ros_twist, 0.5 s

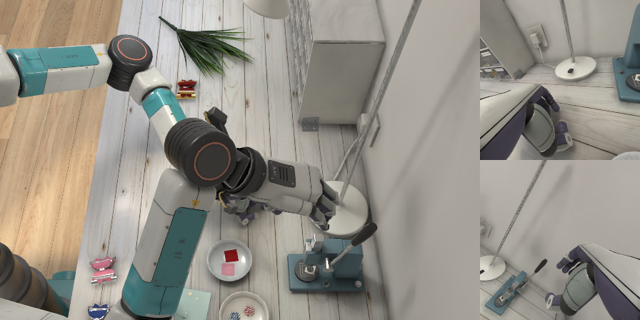R 656 -78 407, 21 0 -98, 98 0 21, 50, tips 15 15 122, 21 80 123, 4 80 123, -13 81 119, -28 82 106. L 621 113 10, 23 -27 -94, -77 -64 0, 7, tips 17 -29 105, 18 -67 105, 7 -36 83, -8 -31 75, -17 -31 66. Camera 545 -447 1091, 3 55 -83, 100 -1 3

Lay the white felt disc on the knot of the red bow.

right_twist: {linear: {x: 0.000, y: 0.000, z: 0.000}, angular: {x: 0.00, y: 0.00, z: 0.00}}
right_gripper: {position: 0.050}
right_thumb: {thumb_x: 0.000, thumb_y: 0.000, thumb_z: 0.000}
right_index: {index_x: 0.000, index_y: 0.000, index_z: 0.000}
right_middle: {middle_x: 0.000, middle_y: 0.000, middle_z: 0.000}
right_ring: {ring_x: 0.000, ring_y: 0.000, ring_z: 0.000}
right_little: {little_x: 0.000, little_y: 0.000, little_z: 0.000}
left_twist: {linear: {x: -0.008, y: 0.009, z: -0.005}, angular: {x: 0.42, y: 0.36, z: 0.00}}
left_gripper: {position: 0.009}
left_thumb: {thumb_x: 0.000, thumb_y: 0.002, thumb_z: -0.003}
left_index: {index_x: 0.000, index_y: 0.000, index_z: 0.000}
left_middle: {middle_x: 0.000, middle_y: 0.000, middle_z: 0.005}
left_ring: {ring_x: 0.000, ring_y: 0.000, ring_z: 0.004}
left_little: {little_x: 0.000, little_y: -0.001, little_z: 0.002}
